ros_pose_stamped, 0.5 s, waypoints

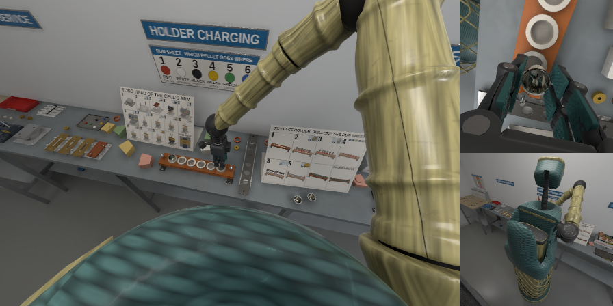R 542 163 962, -1 -2 -100, 100 2 -1, 34. Base. Camera 121 17 1636, 57 14 -81, 23 -97 0
pose: {position: {x: 0.5418, y: 0.1630, z: 0.9624}, orientation: {x: 0.699, y: 0.715, z: -0.008, w: 0.004}}
gripper: {position: 0.0345}
base: {forward: 0.0000, left: 0.0000, turn_left: 0.000}

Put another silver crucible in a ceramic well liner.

pose: {position: {x: 0.5395, y: 0.1638, z: 0.9562}, orientation: {x: 0.698, y: 0.716, z: -0.008, w: 0.003}}
gripper: {position: 0.0291}
